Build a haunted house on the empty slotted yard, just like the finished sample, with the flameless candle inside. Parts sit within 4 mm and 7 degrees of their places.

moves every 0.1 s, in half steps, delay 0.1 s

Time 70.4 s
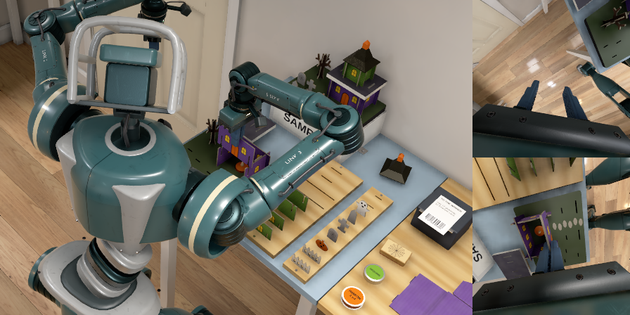C545 R530798560500600500431499428002e579729505 L471781628500600500499500400048e404750604

hold
R502502501
R502506501
R502510501
R502516501
R500528500
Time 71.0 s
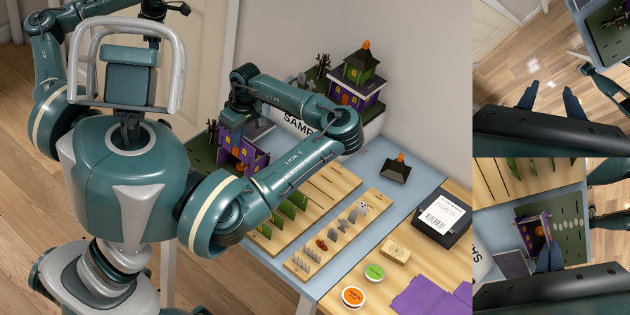C545 R530799560500600500431500428002e579729505 L471781628500600500499500400048e404750604

R500542500
R500558500
R500566500
R500556500
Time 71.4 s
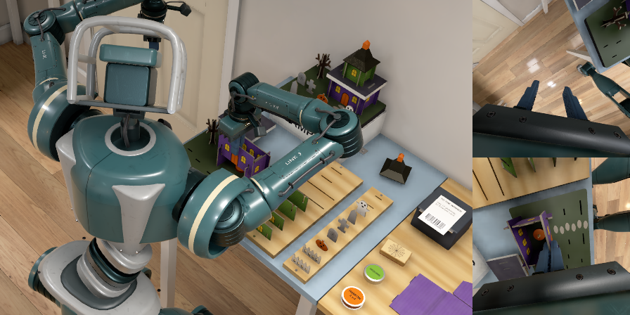C545 R530808560500600500431499428002e580734507 L471781628500600500499500400048e404750604

R500540500
R500522500
hold
hold
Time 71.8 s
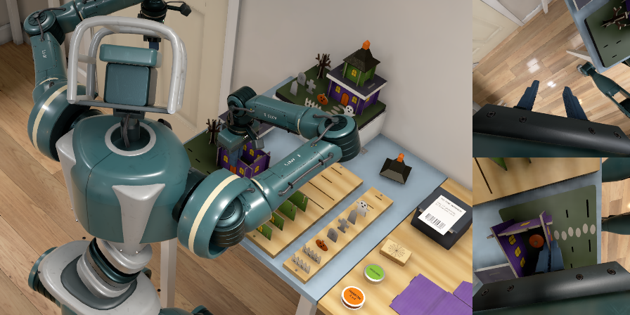C545 R530816560499600500431499428002e580738509 L471781628500600500499500400048e404750604

R502504501500500500514
hold
hold
hold
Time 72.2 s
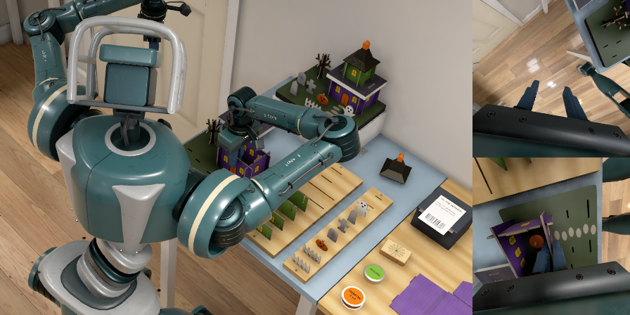C545 R530817560500600500431499428013e580739509 L471781628500600500499500400048e404750604

R498488499
R498466499
R503442497
R509422493e503456474
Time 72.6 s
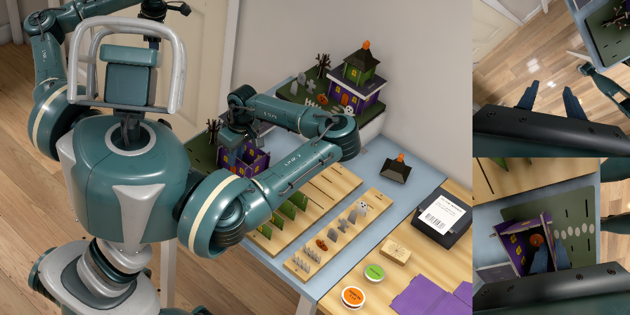C545 R530814560500600500431500428016e580737508 L471781628500600500499500400048e404750604

R527428478
R553456456
R573486442
R579508436
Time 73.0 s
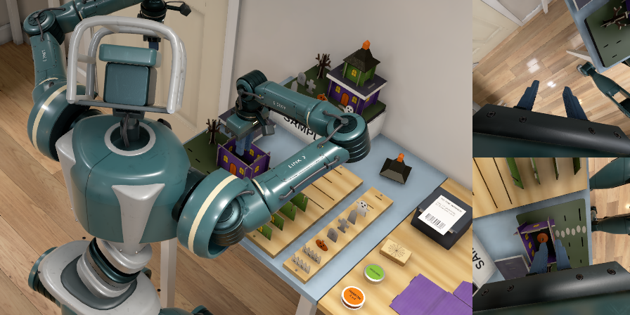C545 R536800555500600500431500428016e584730498 L471781628500600500499500400048e404750604

R578516435
R578520435e530516407
R579522436
R579520438
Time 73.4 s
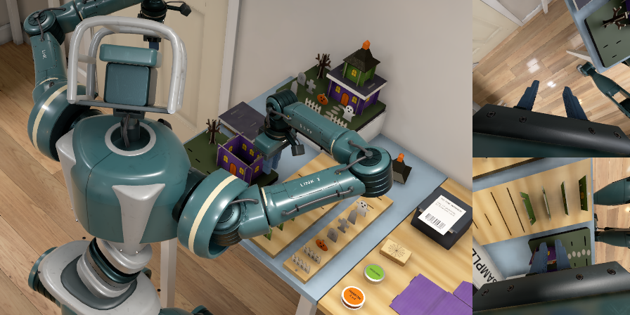C545 R554803541499600500431500428016e593734478 L471781628500600500499500400048e404750604

R578520435
R578520435
R579520436
R579520438
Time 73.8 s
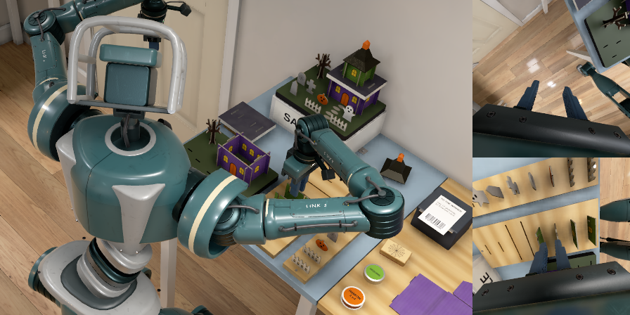C545 R571807527499600500431500428016e596741457 L471781628500600500499500400048e404750604

R576520439e487528425
R571522441e485522432
R556526453
R539528470
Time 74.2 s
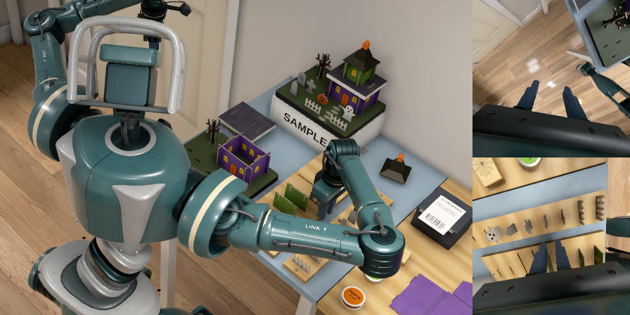C545 R588812514499600500431500428016e593747439 L471781628500600500499500400048e404750604

R521522484
R509510493
hold
R500500500
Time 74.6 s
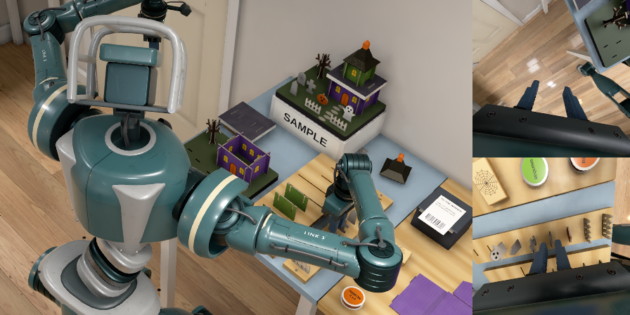C545 R593816510499600500431499428016e592750435 L471781628500600500499500400048e404750604

hold
R499510502
R499526504
R499534502
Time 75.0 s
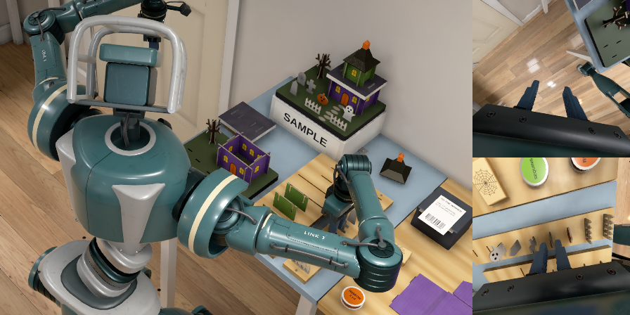C545 R593818510500600500431500428016e592750435 L471781628500600500499500400048e404750604

R500532500
R500522500
hold
hold
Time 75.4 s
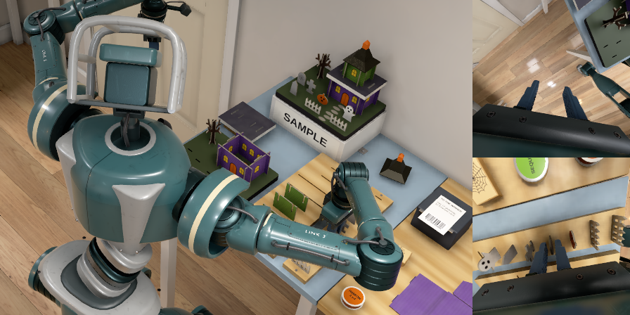C545 R593823510500600500431500428016e593751437 L471781628500600500499500400048e404750604

R500500500500500500484
hold
hold
hold
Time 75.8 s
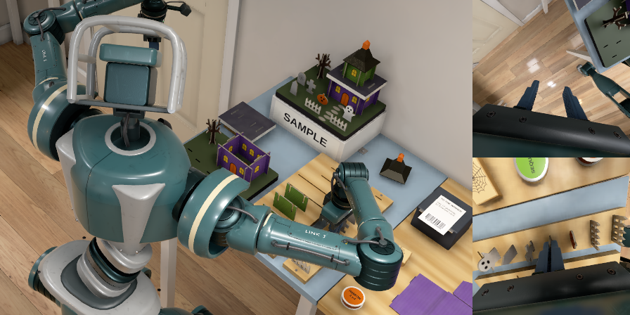C545 R593823510500600500431500428002e593751437 L471781628500600500499500400048e404750604

R500496500
R500484500
R500464500
R497438501
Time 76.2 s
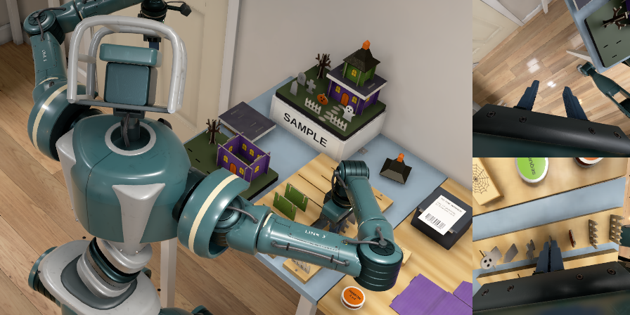C545 R593821510500600500431499428002e593751436 L471781628500600500499500400048e404750604

R492420504
R473420522
R449430541e510462542
R430454555e513456562
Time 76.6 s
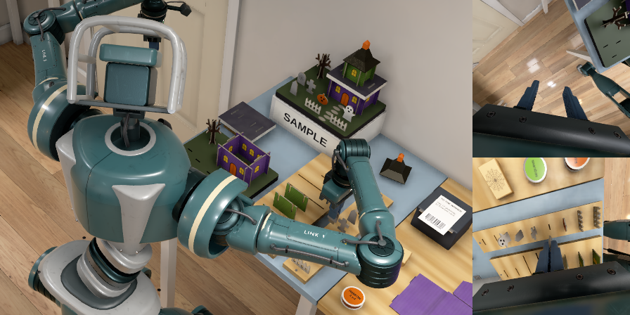C545 R589805513500600500431500428002e593748437 L472781628500600500499500400048e404750604

R419478564e513460580
R411494567e510460587
R411498567
R413496568
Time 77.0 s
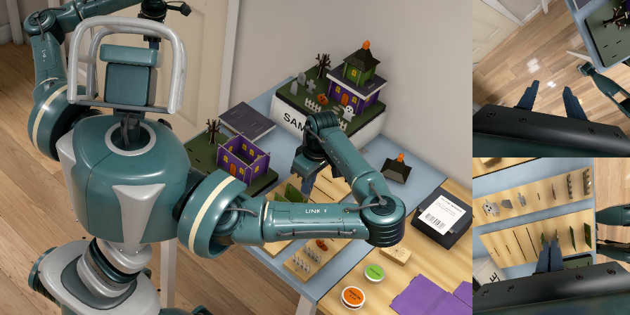C545 R571800527500600499431500428002e595739453 L472781628500600500499500400048e404750604

R412496570
R412496570
R413494568e472474603
R414494566e463474599
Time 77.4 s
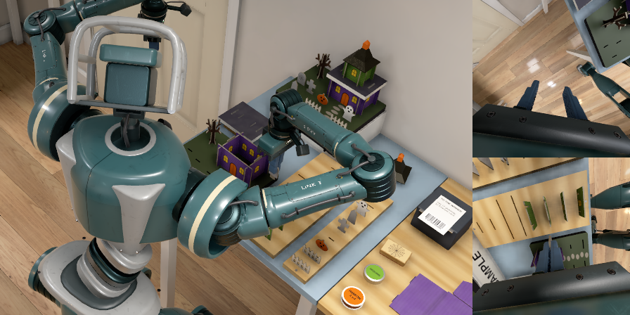C545 R551799542500600499431499428002e593733477 L471781628500600500499500400048e404750604

R413496568e457480599
R413496568
R413494568
R413496568
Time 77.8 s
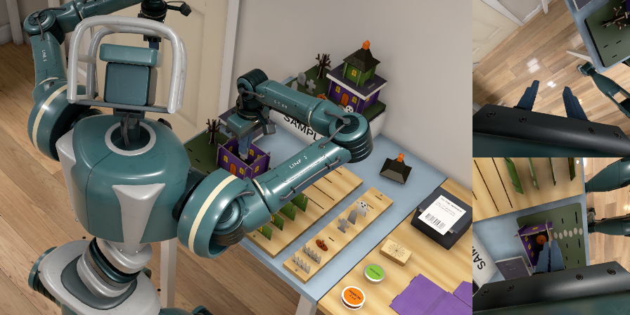C545 R532798556500600499431499428002e583728499 L472781628500600500499500400048e404750604

R413496568
R413496568
R413500568
R421520564e423512563
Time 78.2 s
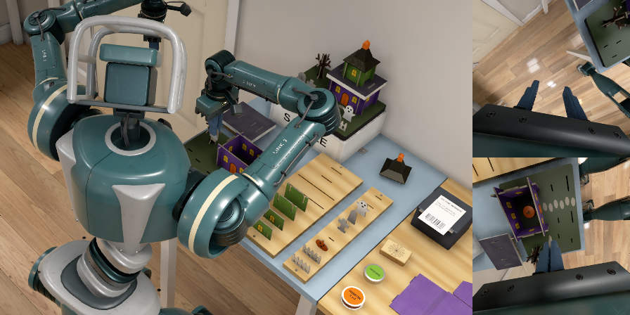C545 R513797571500600499431499428002e568728517 L471781628500600500499500400048e404750604

R430542555
R457568535
R483584517
R498574506
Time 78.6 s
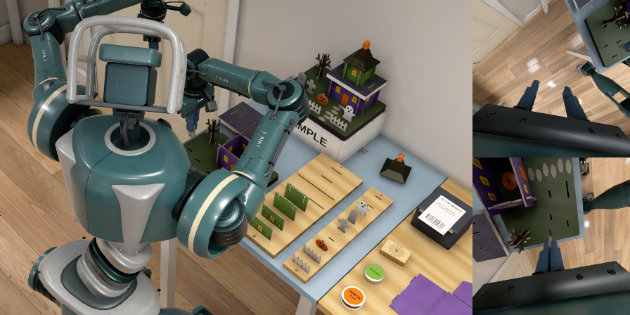C545 R500808580500600499431499428002e553734529 L471781628500600500499500400048e404750604

R501552503
R502528501
hold
hold
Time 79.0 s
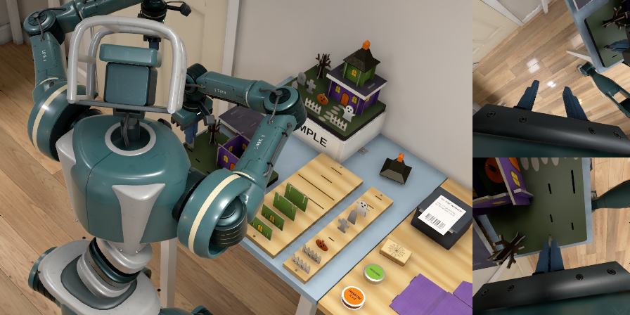C545 R500818581499600500431499428002e552740532 L471781628500600500499500400048e404750604

hold
R502502501
R504506501
R502510501
R500514500
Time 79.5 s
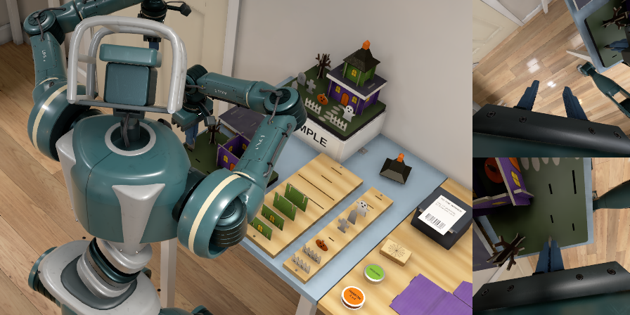C545 R500819581500600500431499428002e553741532 L471781628500600500499500400048e404750604

R499518502
R500520500
R500514500
hold
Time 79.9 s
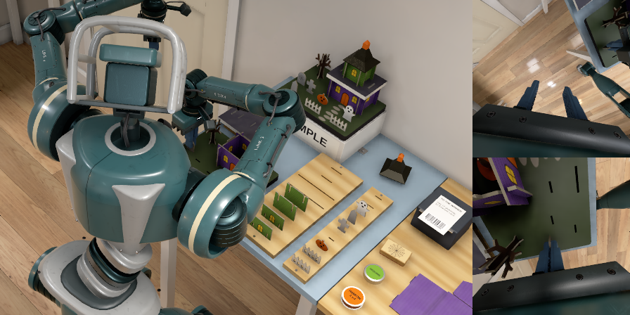C545 R500822581499600500431499428002e552743532 L471781628500600500499500400048e404750604

hold
R500504500500500500514
hold
R500502500
hold
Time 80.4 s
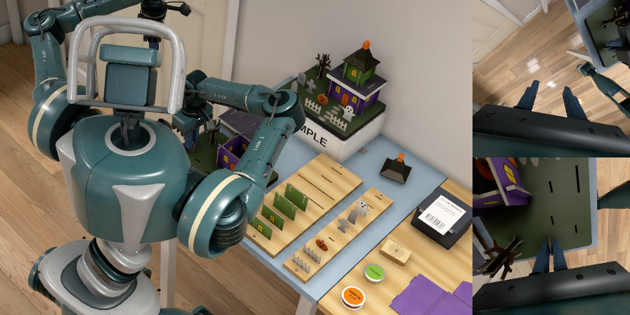C545 R500823581500600500431499428013e552743532 L471781628500600500499500400048e404750604

R500486500
R500464500
R506440496
R518422487
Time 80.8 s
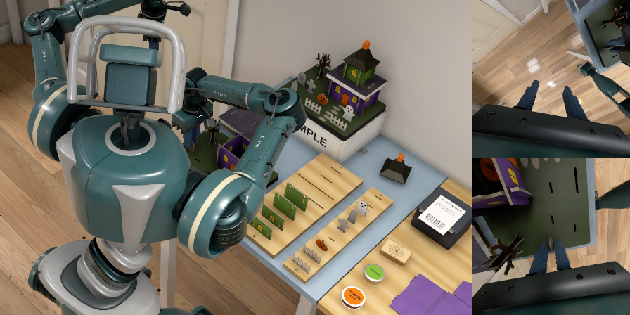C545 R500819581500600500431499428016e552741532 L471781628500600500499500400048e404750604

R540428474
R565454458
R584478446
R590492442e575482432
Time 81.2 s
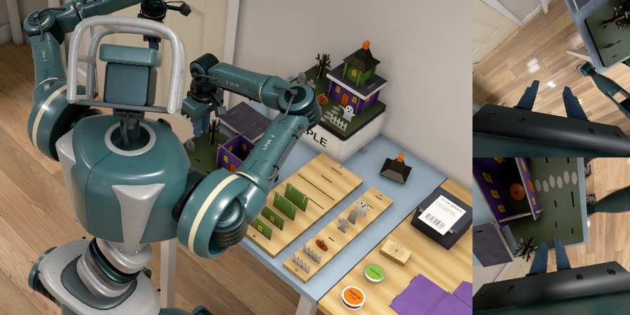C545 R508805576500600500431500428016e561733524 L471781628500600500499500400048e404750604

R590500442
R590502442
R590502442
R590500442
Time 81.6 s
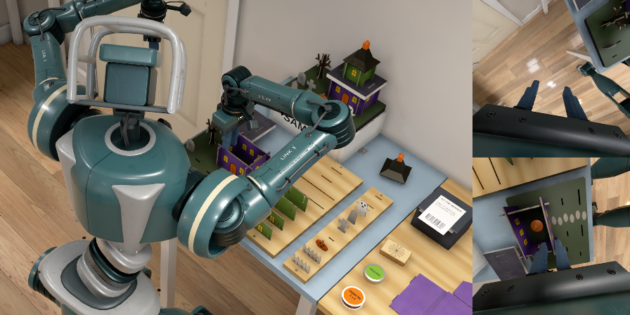C545 R528804563499600500431500428016e578731509 L471781628500600500499500400048e404750604

R590502442
R590502442e542504411
R590502442e534504408
R587500443
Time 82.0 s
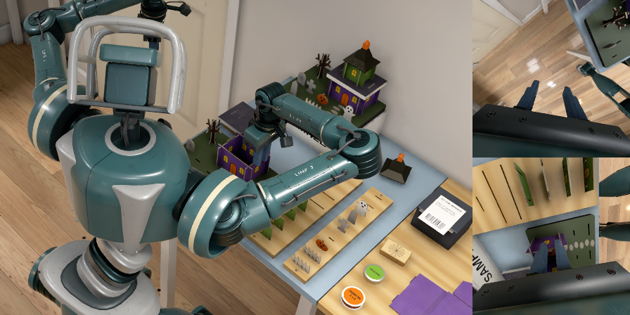C545 R548805550499600500431500428016e589732489 L471781628500600500499500400048e404750604

R587500443
R590500442
R590502442
R590502442e505520417
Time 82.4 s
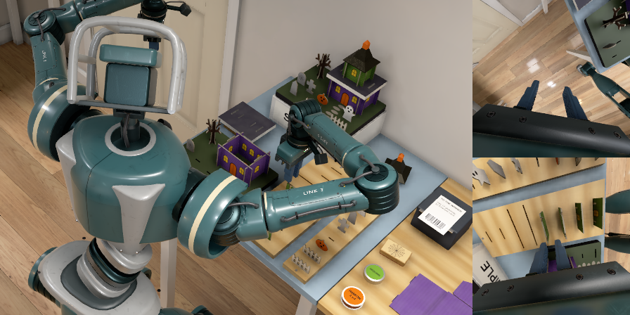C545 R568805538499600500431500428016e595736468 L471781628500600500499500400048e404750604

R590502442e500518421
R590502442e496518426
R586510447
R576526451
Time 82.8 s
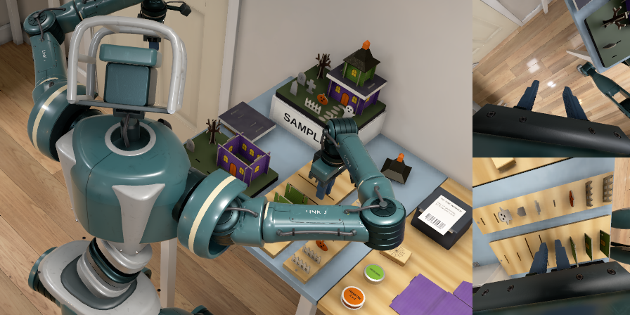C545 R588805525499600500431500428016e595741451 L471781628500600500499500400048e404750604

R557540462
R531544480
R511534493
R503516499
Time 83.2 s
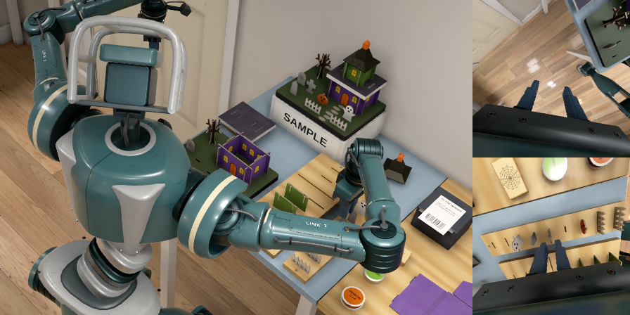C545 R600812517499600500431499428016e594746443 L472781628500600500499500400048e404750604

hold
hold
R501518503
R501536503
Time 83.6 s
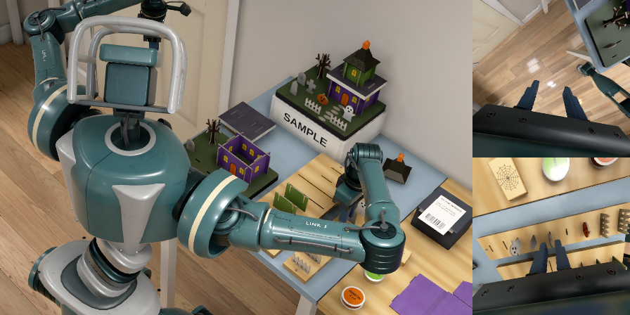C545 R600815517500600500431499428016e594747443 L471781628500600500499500400048e404750604

R502538501
R500530500
R500516500
hold
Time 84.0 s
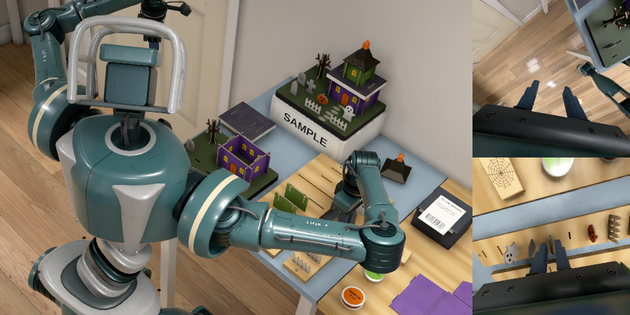C545 R601822517500600500431499428016e595748445 L471781628500600500499500400048e404750604

R500500500
R500500500500500500484
hold
hold
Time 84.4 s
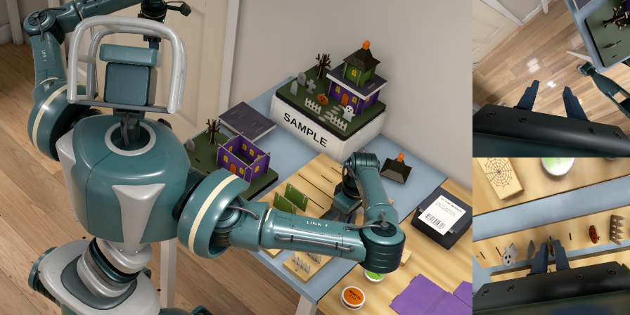C545 R601822517500600500431500428010e595748445 L471781628500600500499500400048e404750604

hold
R500498500
R500484500
R500466500
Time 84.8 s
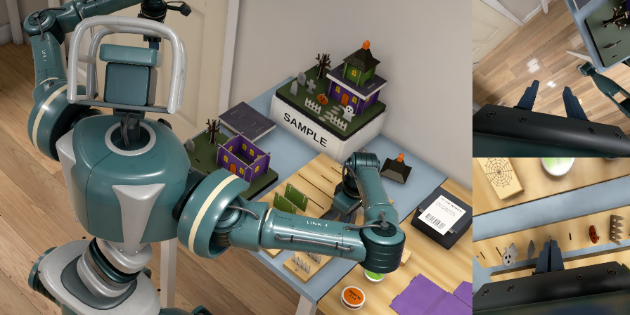C545 R601822517500600499431499428002e595748445 L471781628500600500499500400048e404750604

R500442500
R496422500e495476492
R478414507
R458420516
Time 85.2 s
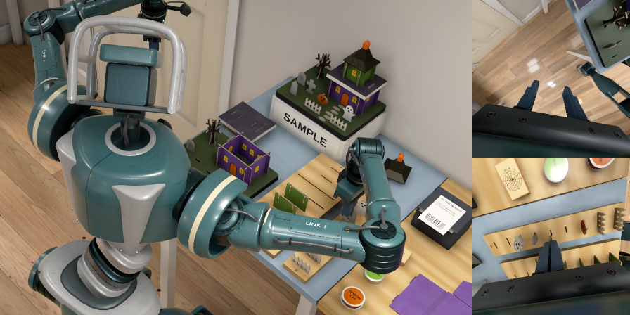C545 R600808518500600500431500428002e594746443 L471781628500600500499500400048e404750604

R430450527
R410484535
R401504538
R400512540e504474559
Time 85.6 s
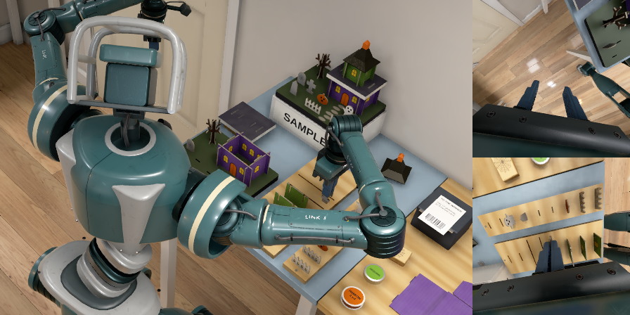C545 R584799524500600499431500428002e594740448 L471781628500600500499500400048e404750604

R400514540
R400512540
R400514540
R400514540e488480589
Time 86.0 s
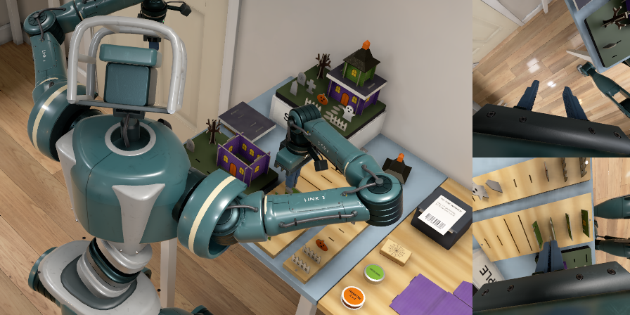C545 R562802532500600499431500428002e595735463 L471781628500600500499500400048e404750604

R401514542e480478595
R403512547e471480600
R406512550e464488602
R411512556502500501500e456494601
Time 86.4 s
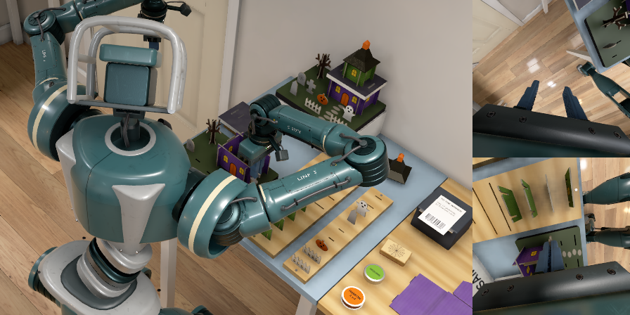C545 R540805541500600499431499428002e590731485 L471781628500600500499500400048e404750604

R415512562e449500596
R417512569e444506594
R421512575e437508590
R427514575
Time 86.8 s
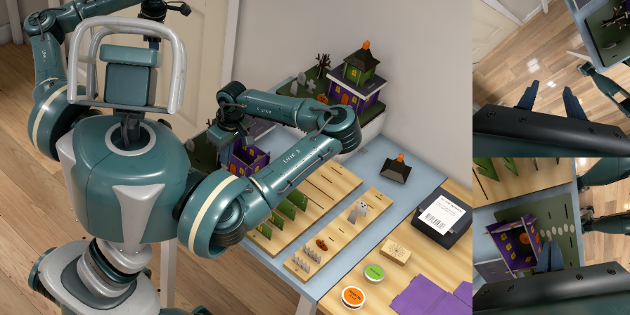C545 R521808555500600499431499428002e578730507 L471781628500600500499500400048e404750604

R433522571
R443528562
R462534544
R483534523
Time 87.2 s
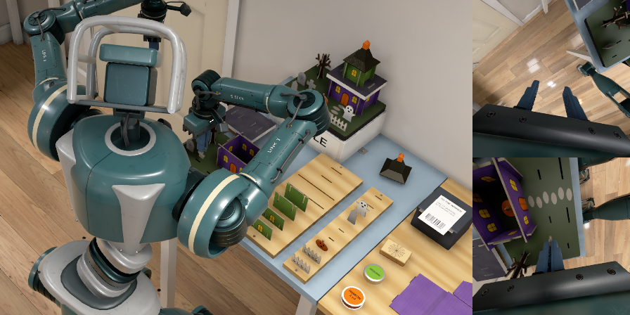C545 R507813569500600499431499428002e564735523 L471781628500600500499500400048e404750604

R495522509
hold
hold
R503500499
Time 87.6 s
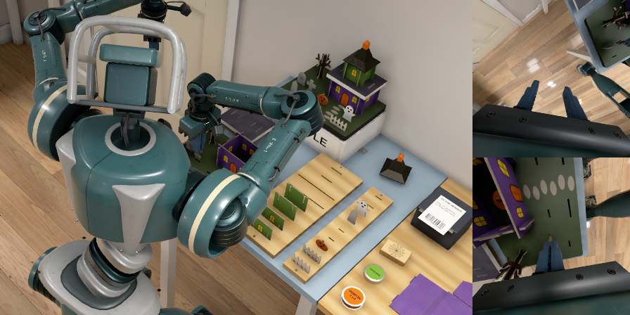C545 R505817571500600500431500428002e561738526 L471781628500600500499500400048e404750604

hold
R504502501
R504506501
R502510501
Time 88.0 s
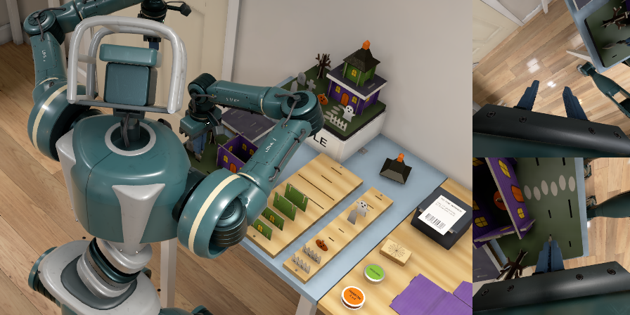C545 R506817571500600500431500428002e561738526 L471781628500600500499500400048e404750604

R500514500
R500518500
R501520498
R500514500
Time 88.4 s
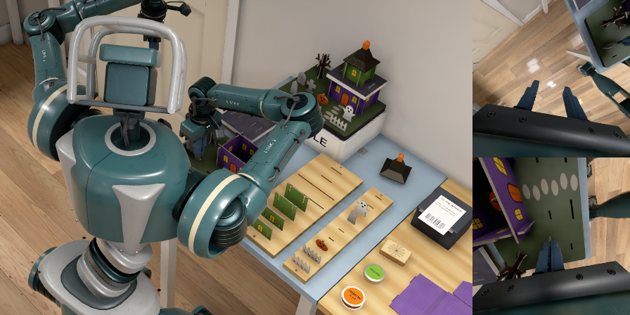C545 R506821571499600500431500428002e561740526 L471781628500600500499500400048e404750604

hold
hold
hold
R500504500500500500514
hold
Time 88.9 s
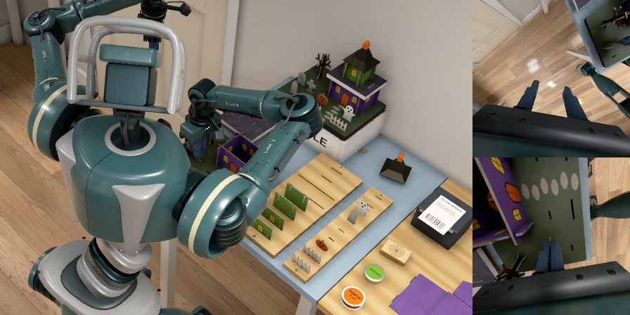C545 R506821571500600500431500428002e561740527 L471781628500600500499500400048e404750604

hold
hold
R500486500
R500462500
